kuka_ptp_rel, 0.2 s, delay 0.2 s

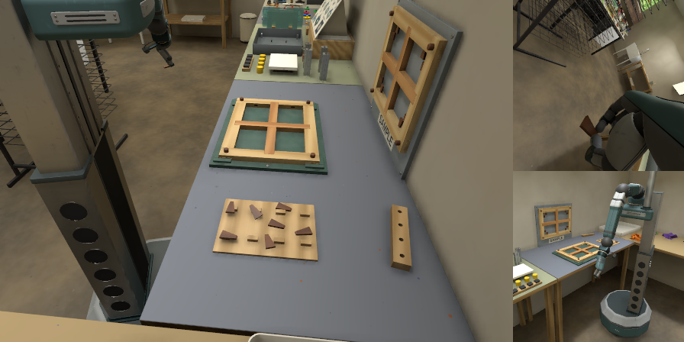R joints -85 82 74 -17 -31, 118 648 886, 32 12 -94, -34 94 0, 1, tips 18 35 106, 18 56 108, 6 45 63. Torso joints 900. Base. Camera 255 -753 1366, 14 78 -62, 99 -17 1

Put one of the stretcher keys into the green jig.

PTP_REL {A1 0.05, A2 -0.13, A3 0.10, A4 0.02, A5 -0.07}
GRIP(0.1)
SET_base({forward 4.5, left -0.1, turn_left -3.72})
